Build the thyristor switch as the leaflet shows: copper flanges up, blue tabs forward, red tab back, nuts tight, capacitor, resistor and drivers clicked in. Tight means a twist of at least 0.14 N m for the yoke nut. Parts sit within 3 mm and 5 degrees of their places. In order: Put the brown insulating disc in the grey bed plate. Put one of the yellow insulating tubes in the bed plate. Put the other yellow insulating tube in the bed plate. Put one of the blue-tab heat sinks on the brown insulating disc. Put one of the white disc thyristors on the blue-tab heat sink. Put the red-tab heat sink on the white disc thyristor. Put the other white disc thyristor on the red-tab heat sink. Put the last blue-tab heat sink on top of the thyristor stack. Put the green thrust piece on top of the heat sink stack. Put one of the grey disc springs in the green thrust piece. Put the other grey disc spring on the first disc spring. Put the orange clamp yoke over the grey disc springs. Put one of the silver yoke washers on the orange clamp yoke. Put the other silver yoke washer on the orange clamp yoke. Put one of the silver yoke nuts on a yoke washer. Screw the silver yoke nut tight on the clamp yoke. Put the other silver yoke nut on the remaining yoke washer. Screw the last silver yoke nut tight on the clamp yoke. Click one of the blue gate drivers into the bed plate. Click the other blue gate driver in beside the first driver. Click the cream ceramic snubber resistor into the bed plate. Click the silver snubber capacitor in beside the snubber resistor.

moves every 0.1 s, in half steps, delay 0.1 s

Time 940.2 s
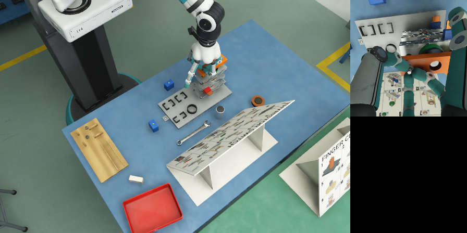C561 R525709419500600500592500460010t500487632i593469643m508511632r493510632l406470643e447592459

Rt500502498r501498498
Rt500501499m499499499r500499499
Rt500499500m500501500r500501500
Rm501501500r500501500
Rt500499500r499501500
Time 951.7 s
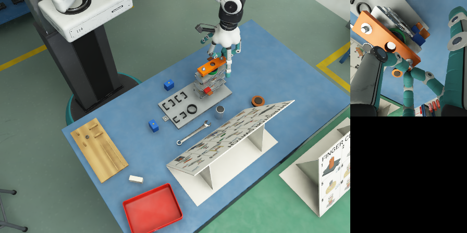C561 R543704433500600500590500545008t500487632i594469643m507509633r493510633l408470644e456598464

R497512500
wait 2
Rt500503498m498498499r503497497
Rt500501499m499499499r501499499
Rt500499500m500501500r500501500
Rr499501500
Rt500498500m501501500
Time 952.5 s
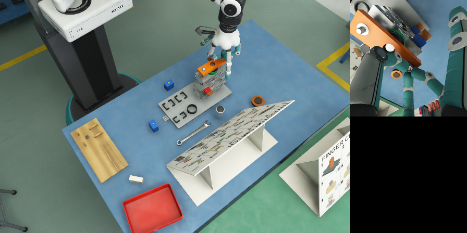C561 R543706433500600500589500545009t500487632i594469643m507510632r492510633l408470644e457599464

Rm501502500r499501500
Rt500497500m502503500r498502500
R497498500t500499500r498503500
R497498500500494500500t500499500
R497498500500456500500i508497495l491497495
R497500500500416500500i511496492l487496492
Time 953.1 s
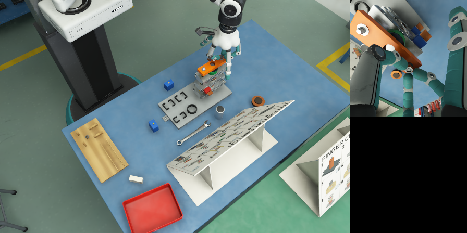C561 R543706433500600500586500551016t500484632i594469643m509513632r490513633l408470644e457599464

R497500500500400500500i511496492l486495491
R497498500501398498500i509497493l488496491
R497496500501396498500i509497493l491497492
R497496500500396500500i507498494l494498494
R497498500498396499500l496499496
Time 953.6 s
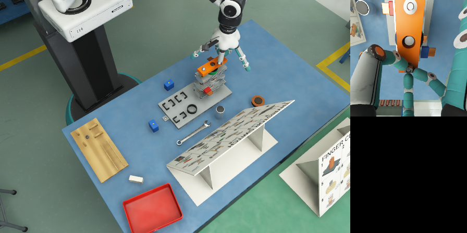C561 R543707433500600500508500600016t500484632i609464632m509513632r490513633l391464632e457599464

R497498500498398499500
R497498500500398500500
R497498500500396500500
R496498499500420500500t500503500m498498500r502497499
R497496500500462500500t500505500m497496500r503496499
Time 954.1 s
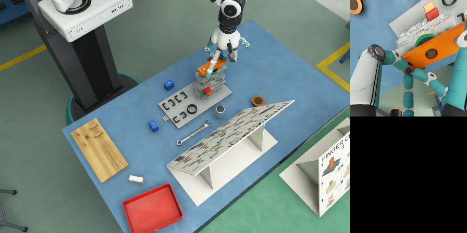C561 R543707433500600500427500569016t500484632i612463629m509513632r490513633l388464629e457599464

Rr503496500
R497498500t500499500m497496500r503496500
Rt500501499m500499499r500500499
Rt500502498i497501503m499499498r501499498l502501502
R497500500501524498500i495502505l503501503
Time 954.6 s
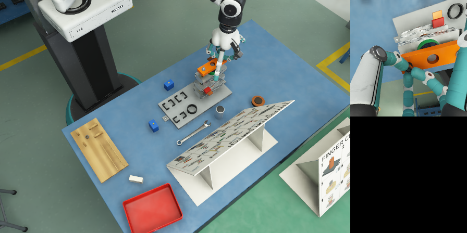C561 R543707433500600500417500555010t500487633i612463630m508510633r492510632l388464629e457599464

R497498500500566500500i494502505m499499499l504501504
R497498500500594500500i497501503l504501504
R497498500500602500500l506502505
R497500500500604500500i498501502
R497500500500604500500i499500501l502501502
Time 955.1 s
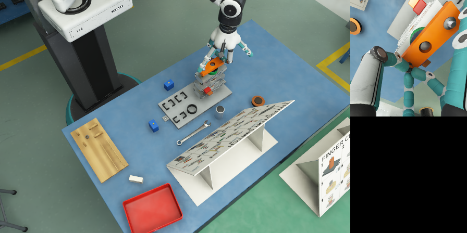C561 R543706433500600500475500597009t500487632i608465634m508510632r493511632l394465635e457599464

R497500500500602500500r500498500l502501501
R497500500500602500500
R497500500500604500500l501500500
R496500499500604500500t500502500m498500499l501500501
R496500499500604500500
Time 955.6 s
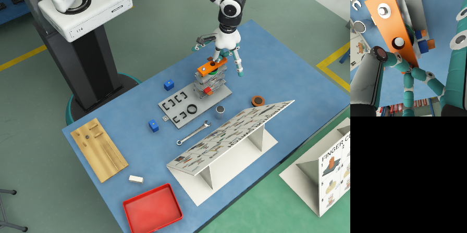C561 R543706433500600500574500567009t500488632i607465635m508510632r492511632l396466637e457599464

R496500499500602500500
R497500500500602500500
R497502500500604500500
R496502499500604500500t500501499r500498498l499500499
R496502499500602500500
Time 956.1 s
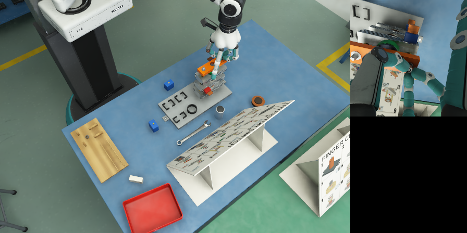C561 R543706433500600500599500485009t500488632i607465635m508510632r492511633l398467638e457599464

R496502499500602500500
R496500499500604500500l501500500
R496500499500604500500
R496500499500602500500
R496500499501602498500
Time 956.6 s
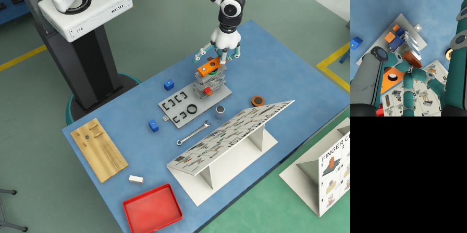C561 R543707433500600500542500409009t500488632i607465635m508510632r492511632l398467638e457599464

R496500499501604498500
R496500499500604500500
R497500500500602500500
R497500500500602500500
R497500500500604500500
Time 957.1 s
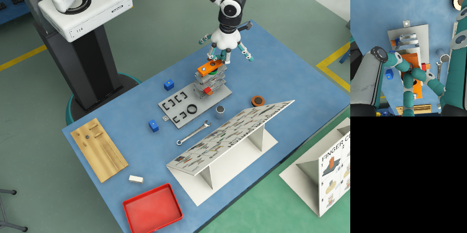C561 R543707433500600500439500421009t500488632i607465635m508510632r492510631l398467638e457599464

R497500500500604500500
R497500500500604500500
R497500500500602500500
R497500500500592500500
R497500500500556500500
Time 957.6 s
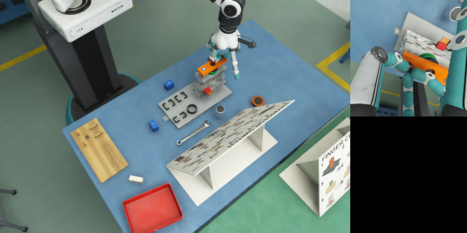C561 R543707433500600500400500505009t500488632i607465635m508510632r492510631l398467638e457599464

Rt500501500r501499500
Rt500501500m499500500r501500500
Rt500499500m500501500r500501500
Rm501501500r499501500
Rt500498500m501501500
Rt500498500m501501500r499501500
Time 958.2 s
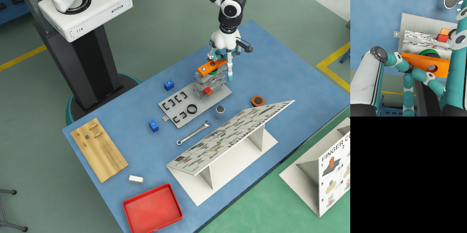C561 R543707433500600500401500513011t500487632i607465635m508511632r491511632l398467638e457599464

Rm501501500r499501500
hold
Rt500499500i501500499l499500499
Rt500499500i503499497l494498496
Ri505499496m500501501r500501501l493498495
R496498499500490500500i504499497l492497494
R496498499500452500500t500499501l494498495
